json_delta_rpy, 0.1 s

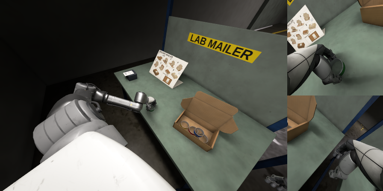R 488 -349 978, 0 0 -100, 100 -9 0, 50, tips 13 18 134, 25 84 136, 7 84 135, -11 84 131. L 537 367 871, 0 0 -100, -100 1 0, 55, tips 13 -16 134, 25 -86 135, 7 -87 135, -11 -81 132. Base. Camera 113 56 1566, 51 48 -72, 69 -73 0

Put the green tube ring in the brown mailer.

{"left": {"position": {"x": 0.1, "y": -7.0, "z": 12.3}, "grip": 0.39}}
